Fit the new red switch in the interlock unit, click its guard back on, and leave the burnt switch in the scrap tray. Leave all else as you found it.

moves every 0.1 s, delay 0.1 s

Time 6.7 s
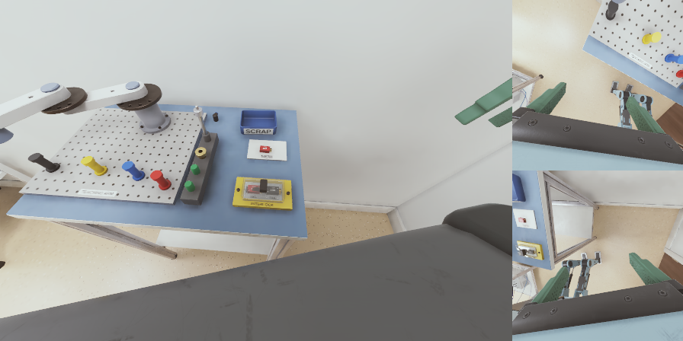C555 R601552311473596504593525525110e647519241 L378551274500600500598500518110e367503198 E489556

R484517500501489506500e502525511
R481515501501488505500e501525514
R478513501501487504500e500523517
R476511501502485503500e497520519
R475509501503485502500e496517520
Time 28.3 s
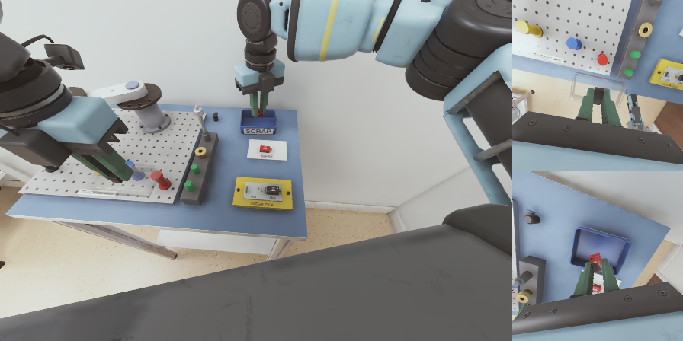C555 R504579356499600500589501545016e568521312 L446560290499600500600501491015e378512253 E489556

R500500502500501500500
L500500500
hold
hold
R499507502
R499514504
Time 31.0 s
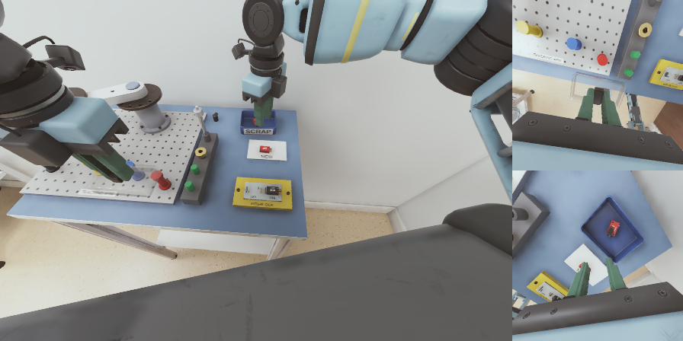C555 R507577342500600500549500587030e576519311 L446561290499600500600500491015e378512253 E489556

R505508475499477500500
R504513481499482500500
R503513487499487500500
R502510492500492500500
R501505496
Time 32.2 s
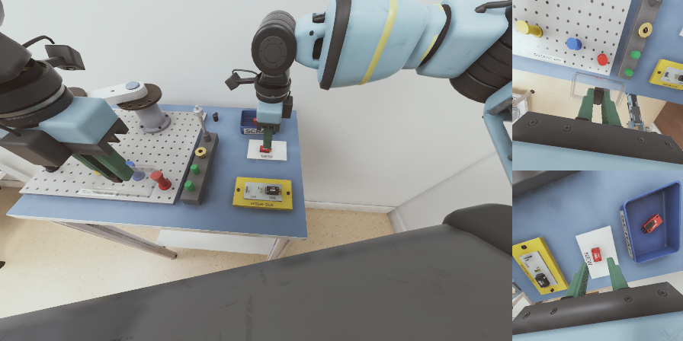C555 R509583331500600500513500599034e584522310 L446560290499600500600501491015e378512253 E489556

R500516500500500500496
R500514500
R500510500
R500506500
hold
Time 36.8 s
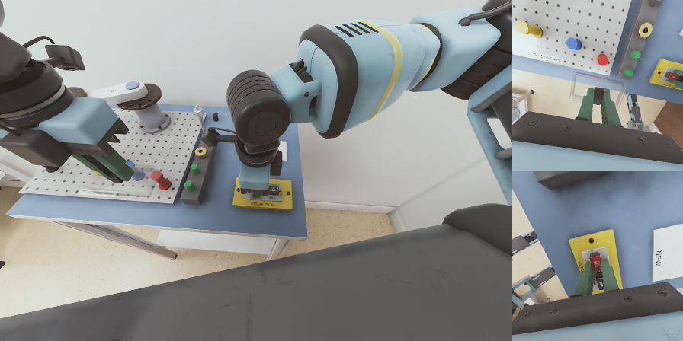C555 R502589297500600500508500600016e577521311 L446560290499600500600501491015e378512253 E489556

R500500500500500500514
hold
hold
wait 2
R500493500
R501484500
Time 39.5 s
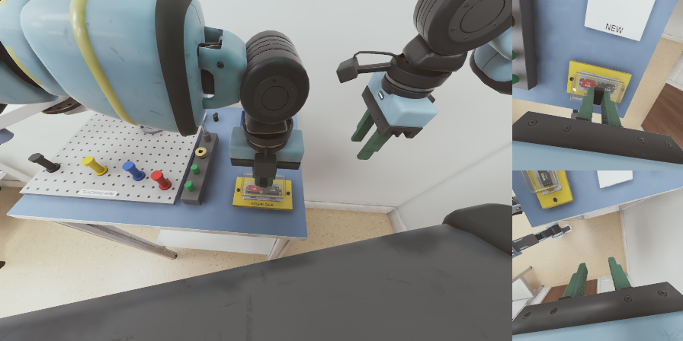C555 R555567310500600500508500600039e628522284 L506580297500600500600500491015e430514286 E489556

hold
hold
hold
L500504500
L500508500
L500510500
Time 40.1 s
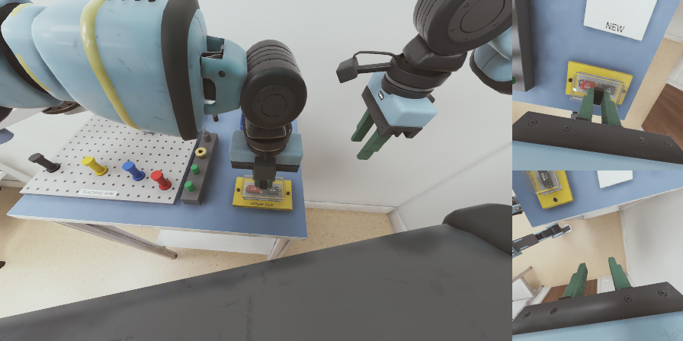C555 R555567310500600500508500600039e627522284 L506582297500600500600500491015e430514286 E489556

L500508500
L500506500
L500506500
L500507500
L500509500
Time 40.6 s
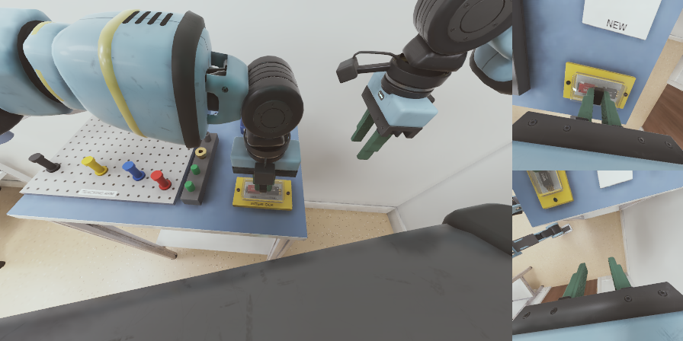C555 R555567310500600500508500600039e627522284 L506585297500600500600500491015e431516287 E489556

L500511500
R500500501 L500514500
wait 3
L499510500
L499506500
L499502500
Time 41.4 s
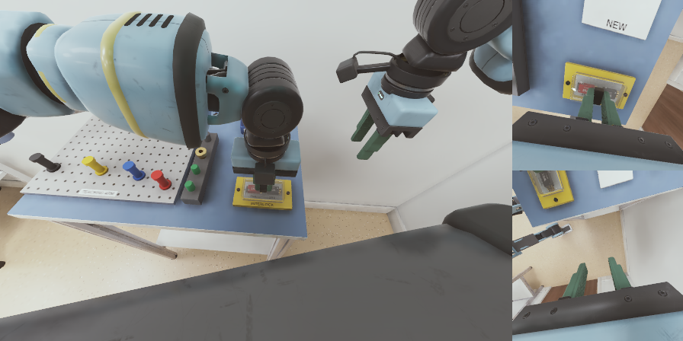C555 R555567310500600500508500600039e627522284 L506586297500600500600500491015e431517287 E489556

L500499500
L500498500
hold
hold
L500500500
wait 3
L500500500500500500519
hold
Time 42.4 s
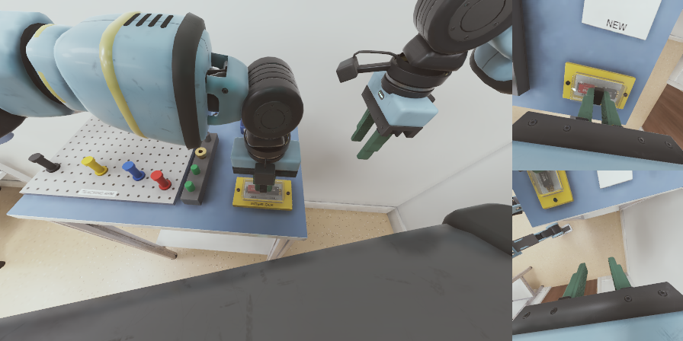C555 R555567310500600500508500600039e627522284 L506586297500600500600500491015e430517287 E489556

hold
hold
L500497500
L500488500
L498477500
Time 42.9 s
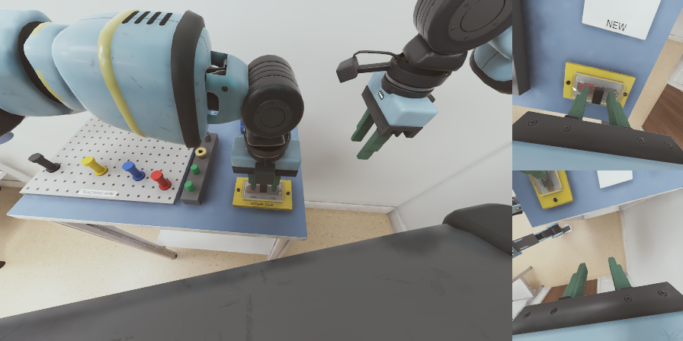C555 R555567310500600500508500600039e627522284 L506584297500600500600500491034e430517287 E489556

L495468500
L488464500500500500505
L474470499e476484489
L464477499500500500507e467488487
L462483500e464493486
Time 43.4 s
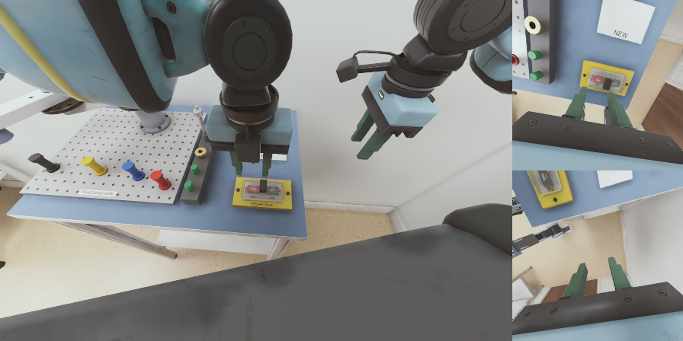C555 R555567310500600500508500600039e627522284 L498568297500600500600500491041e424509283 E489556

L465487500
L471491500
L477493500499500501503
L483495500
L490496500
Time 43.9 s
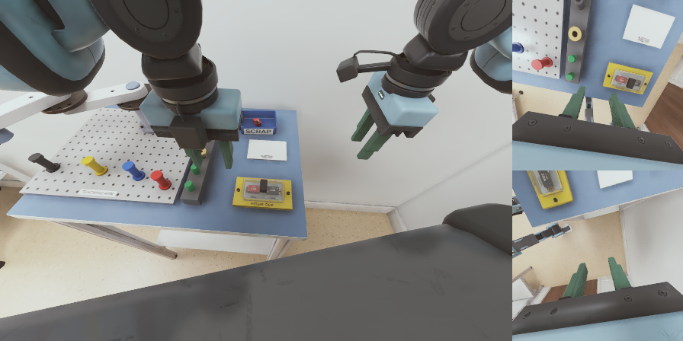C555 R555567310500600500508500600039e627522284 L482562297500600500600500491044e408508277 E489556

L496498500
hold
hold
hold
hold
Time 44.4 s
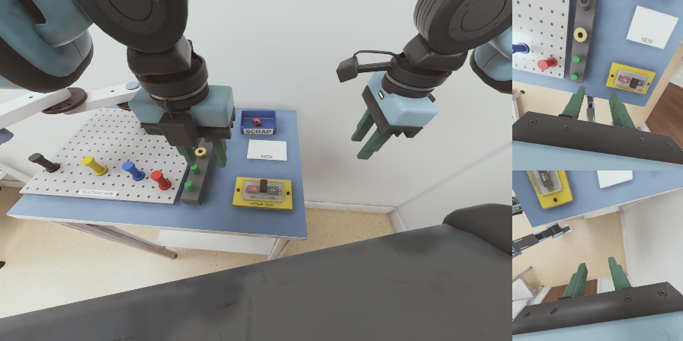C555 R555567310500600500508500600039e627522284 L480562297500600500600500491044e406508276 E489556

hold
hold
hold
hold
hold
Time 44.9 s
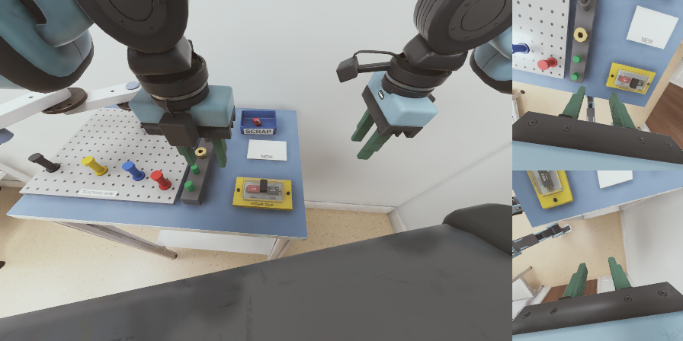C555 R555567310500600500508500600039e627522284 L480562297500600500600500491044e406508276 E489556

done
